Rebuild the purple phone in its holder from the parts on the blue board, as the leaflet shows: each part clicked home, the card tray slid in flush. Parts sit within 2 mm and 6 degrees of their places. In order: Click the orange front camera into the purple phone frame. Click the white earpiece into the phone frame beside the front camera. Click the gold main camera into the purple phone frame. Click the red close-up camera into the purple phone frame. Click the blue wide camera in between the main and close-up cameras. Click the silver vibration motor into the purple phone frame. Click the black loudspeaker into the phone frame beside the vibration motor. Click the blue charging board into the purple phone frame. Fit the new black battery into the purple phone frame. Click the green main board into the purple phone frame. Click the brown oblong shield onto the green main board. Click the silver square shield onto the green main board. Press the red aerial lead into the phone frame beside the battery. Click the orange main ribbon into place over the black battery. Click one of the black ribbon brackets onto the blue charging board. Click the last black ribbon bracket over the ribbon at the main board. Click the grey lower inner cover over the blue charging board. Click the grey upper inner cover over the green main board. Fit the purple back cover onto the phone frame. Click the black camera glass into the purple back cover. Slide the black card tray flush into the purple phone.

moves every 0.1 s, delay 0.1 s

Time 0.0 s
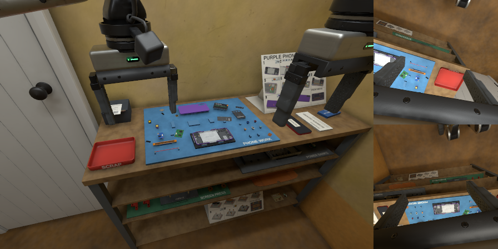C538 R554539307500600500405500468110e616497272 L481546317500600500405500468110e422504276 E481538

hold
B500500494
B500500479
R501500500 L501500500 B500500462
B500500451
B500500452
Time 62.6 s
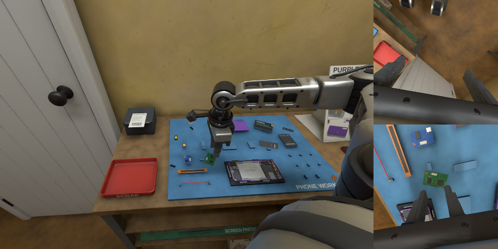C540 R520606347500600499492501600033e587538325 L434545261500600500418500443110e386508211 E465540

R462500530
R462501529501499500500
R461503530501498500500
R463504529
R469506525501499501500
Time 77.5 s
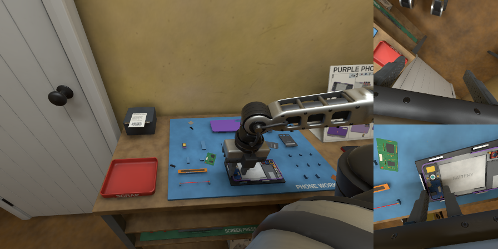C540 R542610324500600500600500505004e608531305 L434545261500600500418500443110e386508211 E465539

hold
hold
hold
R500502500
R500505500
R501506500
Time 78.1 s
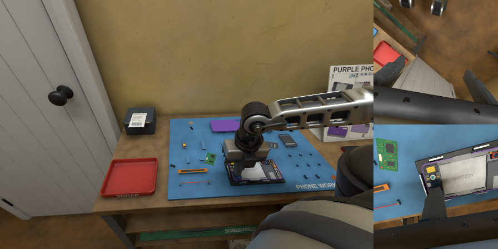C540 R542611324500600500600500505000e608532306 L434545261500600500418500443110e386508211 E465540

R501505500
R501507500
R501508499500500500500
R502508499 L500500501
hold
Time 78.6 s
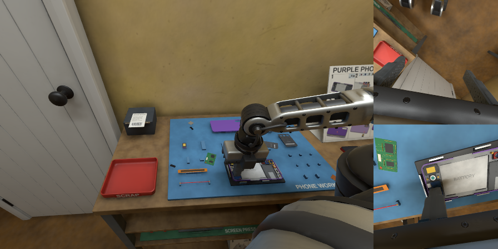C540 R542611324500600501600500505000e608531306 L434545261500600500418500443110e386508211 E465539

hold
R502509499
R502510499
hold
R502511499
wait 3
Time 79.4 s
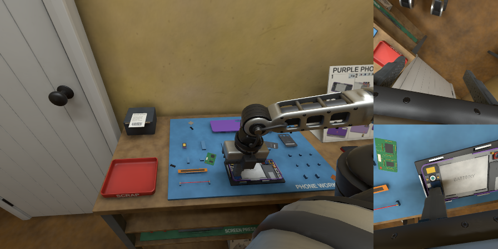C539 R542611324500600501600500505000e608532306 L434545261500600500418500443110e386508211 E465539

R502503499
R503495500
R508490507500498500500
R512488516500495500500
R519491527500490500500
R524494535500485500540
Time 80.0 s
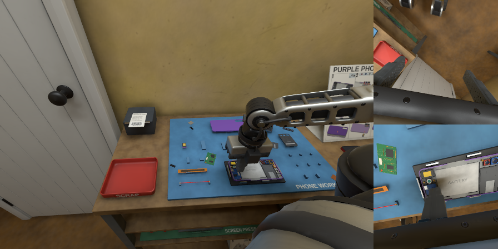C540 R546607329500600500599500510000e610529302 L434545261500600500418500443110e386508211 E465539

R527496539500483500540
R528497540500482500540e502503499
R529498540500481500537
R528499540501481500500
R528500539501481499500
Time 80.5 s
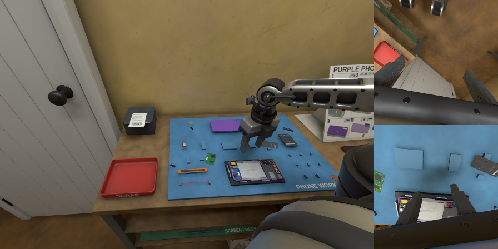C540 R563605352499600500589501545068e610530301 L434545261500600500418500443110e386508211 E465539

R529501540501481499500
R529502540500481500500
R529502540500481500500
R528503540501481499500
R527505539501481499500
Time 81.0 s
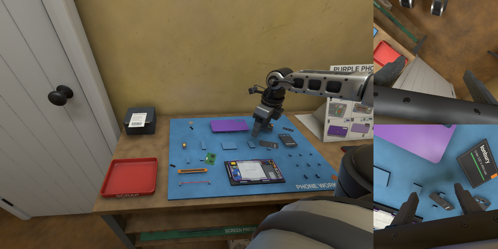C540 R578606372500600499570501571068e604533310 L434545261500600500418500443110e386508211 E465539

R524506533500482500500
R519506525500484500500
R512506516501488499500
R506506509501492499500
R503504504
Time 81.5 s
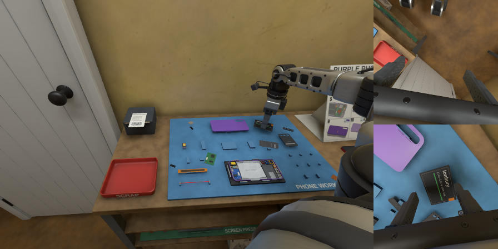C540 R588609386500600499547500588068e597537317 L434545261500600500418500443110e386508211 E465539

hold
hold
hold
R500504500
R500508500500499500500
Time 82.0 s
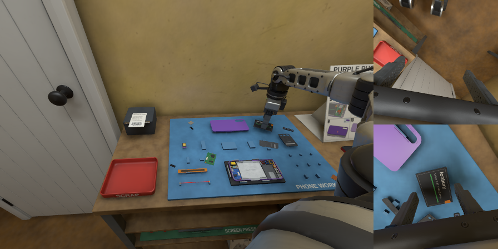C540 R588610387500600500546500589068e597537318 L434545261500600500418500443110e386508211 E465539

R499508500
R499505500
R500504500
R501503500
R501502500
